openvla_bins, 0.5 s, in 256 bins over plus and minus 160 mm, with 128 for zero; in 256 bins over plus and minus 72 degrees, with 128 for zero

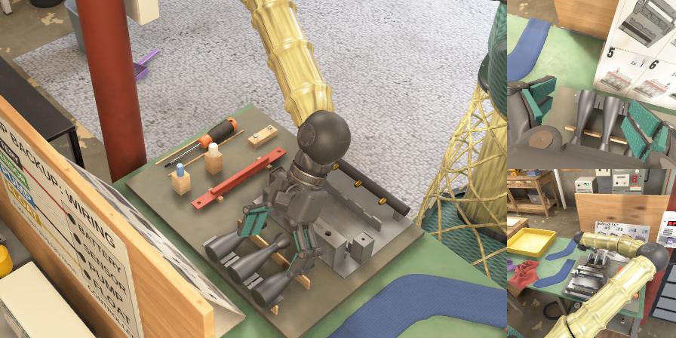R 31 149 1200, -36 87 34, -67 -50 55, 112. Camera 1108, 1 -70 -72

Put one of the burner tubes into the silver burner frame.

136 130 129 134 127 128 255
